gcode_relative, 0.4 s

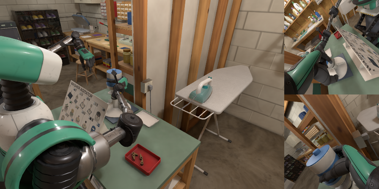R 593 310 257, 10 97 -23, 99 -10 3, 90, tips 24 -7 125, 21 99 125, 4 97 126, -12 93 122, -28 94 107. L 473 451 323, 0 0 -100, -11 99 0, 28, tips 16 -17 124, 15 -76 125, 6 -43 74, -10 -40 66, -21 -39 60. Base. Camera -12 -542 738, 61 61 -50, 71 -71 0

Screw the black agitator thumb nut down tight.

T1 G91 G1 X3.4 Y2.6 Z0.1 A0.0 B0.0 C0.0 S74.7
T2 G91 G1 X0.0 Y0.0 Z0.0 A0.0 B0.0 C0.0 S27.6
